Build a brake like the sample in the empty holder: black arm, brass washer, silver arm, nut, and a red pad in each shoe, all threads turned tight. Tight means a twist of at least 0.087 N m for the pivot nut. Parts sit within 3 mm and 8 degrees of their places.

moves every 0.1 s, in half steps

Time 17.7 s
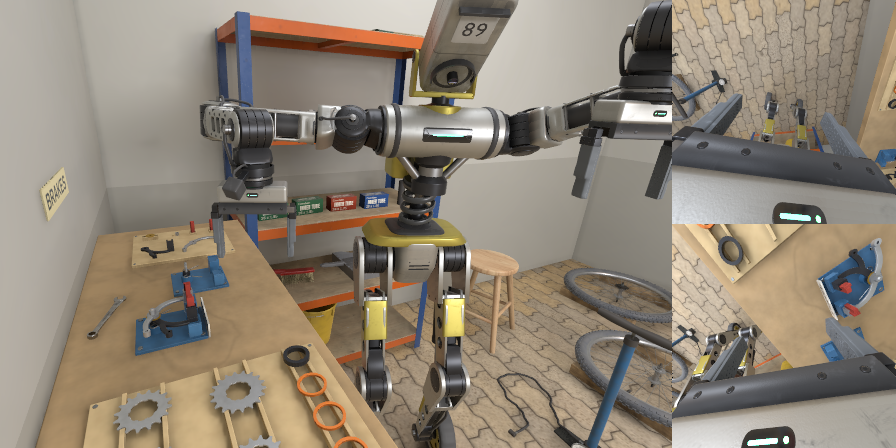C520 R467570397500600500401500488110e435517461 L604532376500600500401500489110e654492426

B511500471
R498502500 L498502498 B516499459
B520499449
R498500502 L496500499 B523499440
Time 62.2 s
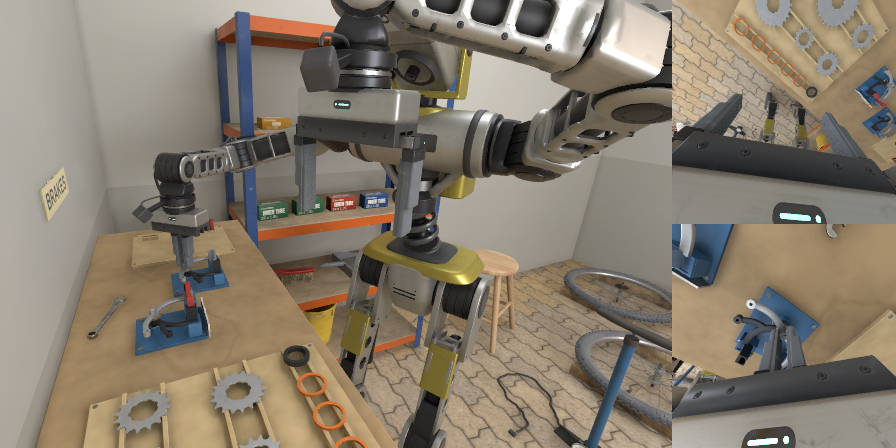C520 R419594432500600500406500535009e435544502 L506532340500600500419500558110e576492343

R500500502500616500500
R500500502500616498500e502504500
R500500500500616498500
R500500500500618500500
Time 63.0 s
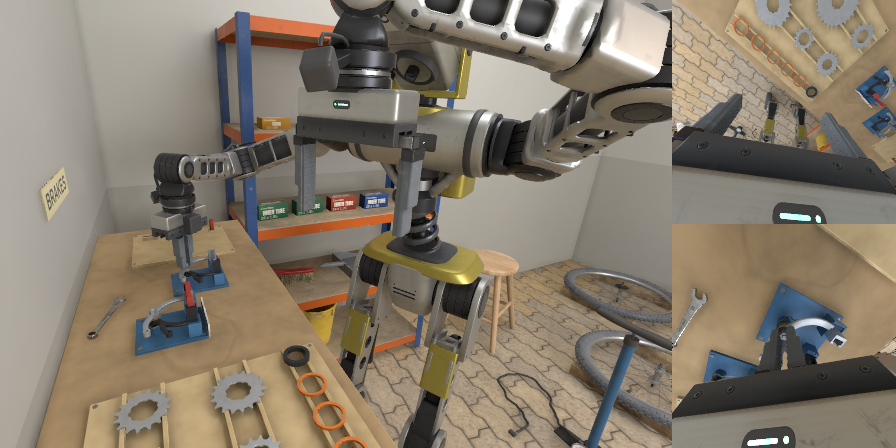C520 R419595432500600500549500587009e436549501 L506532340500600500419500558110e576492343

R500500500500616500500
R500500500500616500500
R500500500500612500500
R500500500500596500500
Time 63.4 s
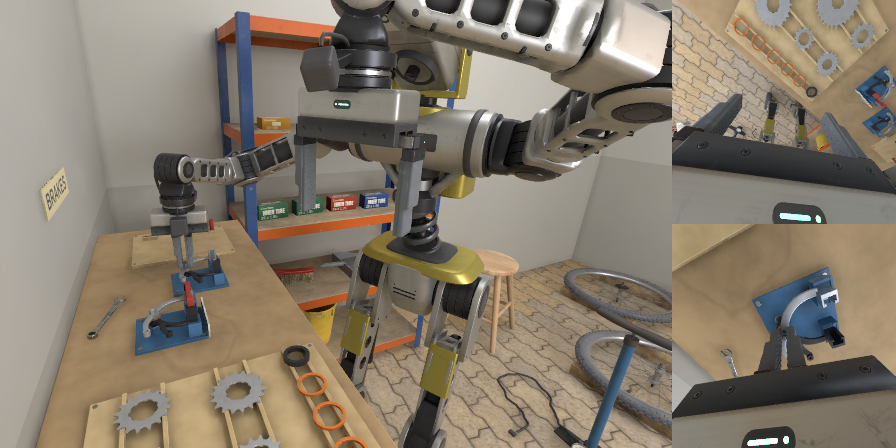C520 R419595432500600500597500523009e438553500 L506532340500600500419500558110e576492343

R500500500500576500500
R500500500500544500500
hold
hold
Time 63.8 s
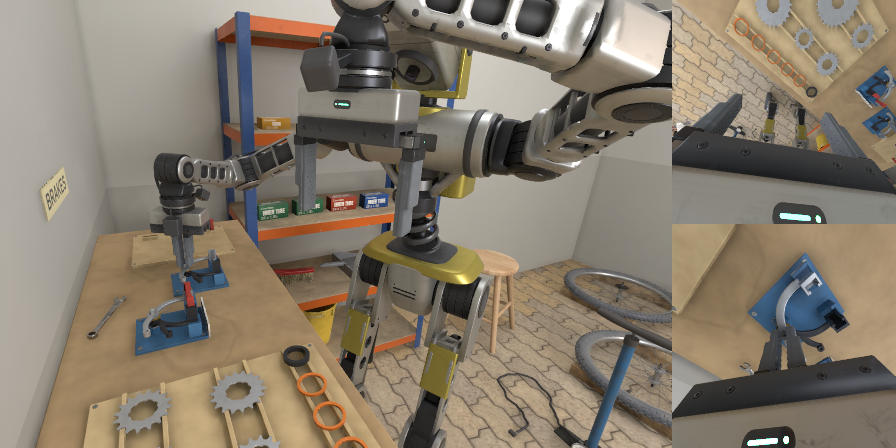C520 R419595432500600500600500496009e439555499 L506532340500600500419500558110e576492343

hold
R500500500500500500510
R500500500500500500507
hold
hold
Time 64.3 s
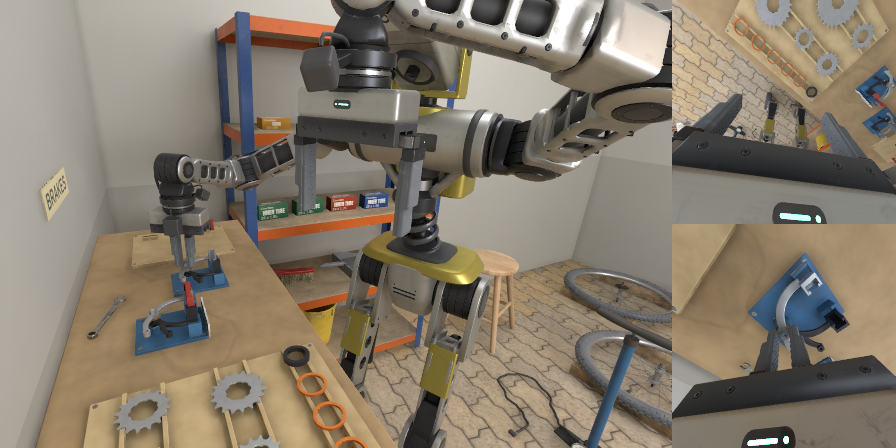C520 R419595432500600500600500496016e439555499 L506532340500600500419500558110e576492343

R500500500500484500500
R500500500500456500500
R500500500500428500500
R500500500500404500500
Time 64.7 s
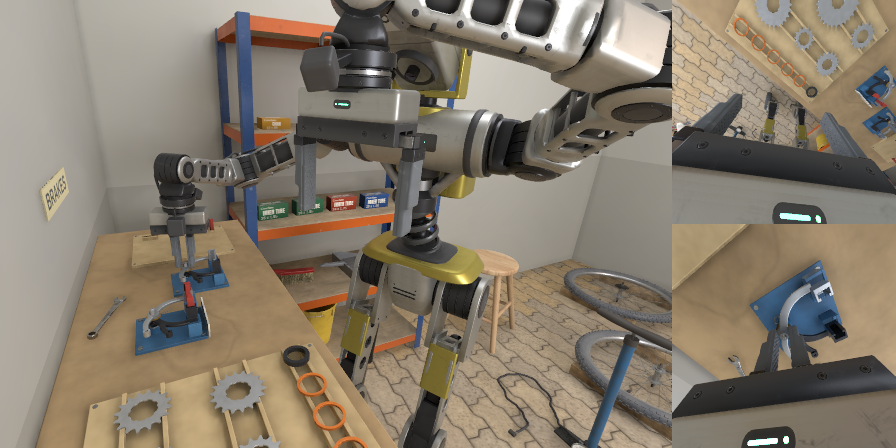C520 R420595432500600501597500526016e438554500 L506532340500600500419500558110e576492343

R500498500498390500500
R500498500500384500500
R500500500500384500500
R500500500500384500500
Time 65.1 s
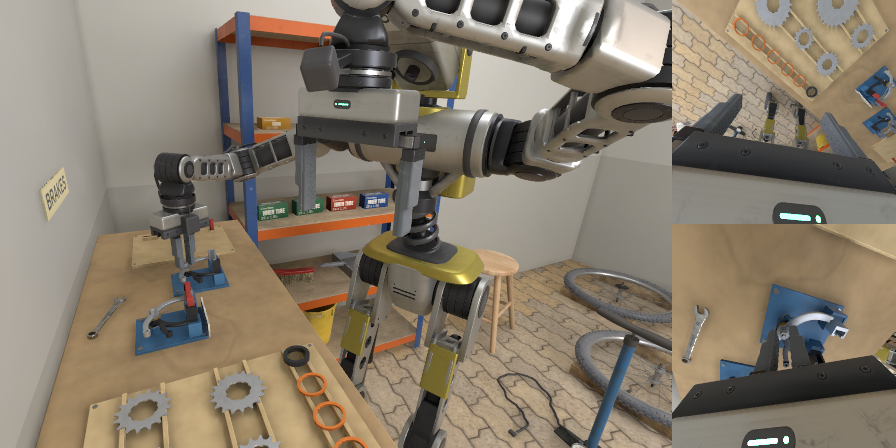C520 R419594432500600500546500589016e436549501 L506532340500600500419500558110e576492343

R500500500500384500500
R500500500500384500500
R500500500500384500500
R500500500500384500500
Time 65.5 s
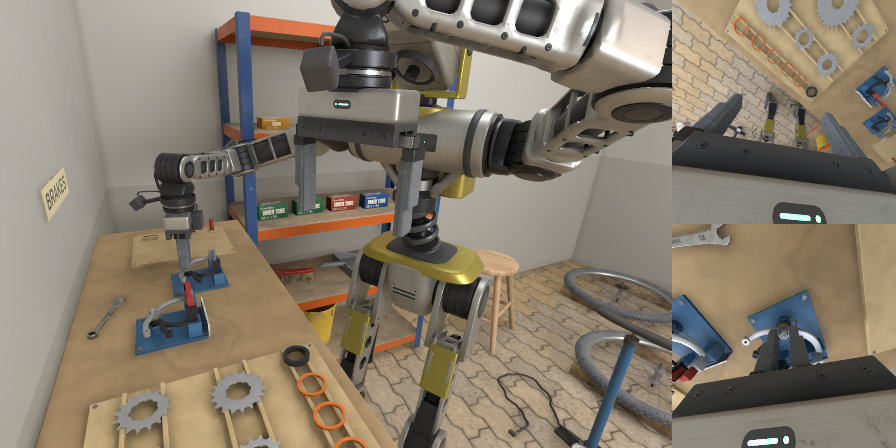C520 R420594432500600500463500593016e435546502 L506532340500600500419500558110e576492343

R500500500500384500500
R500500500500382500500
R500500500500382500500
R500500500500384500500
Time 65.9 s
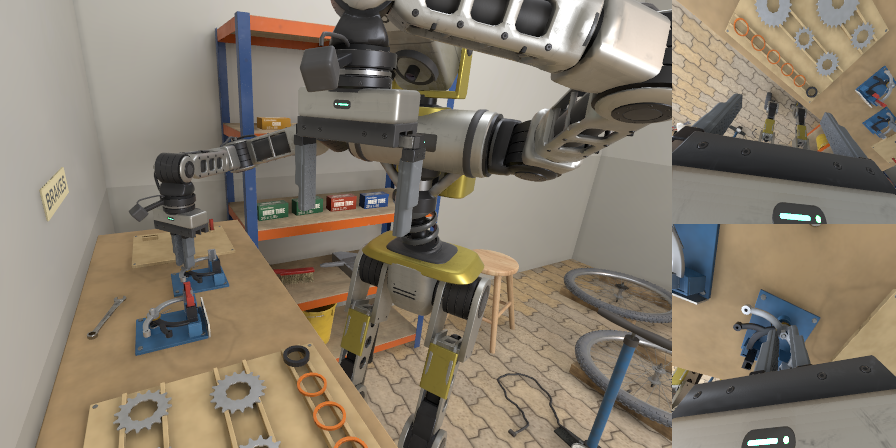C520 R420594432500600500405500532016e435544502 L506532340500600500419500558110e576492343

R500500500500384500500
R500500500500384500500
R500500500500384500500
R500500500500384500500
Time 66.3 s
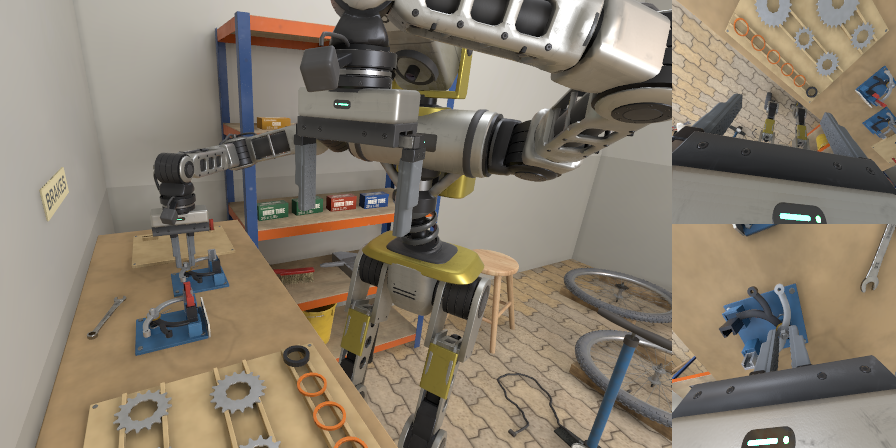C520 R420594432500600500414500450016e434542502 L506532340500600500419500558110e576492343

R500500500500384500500
R500500500500384500500
R500500500500384500500
R500500500500384500500
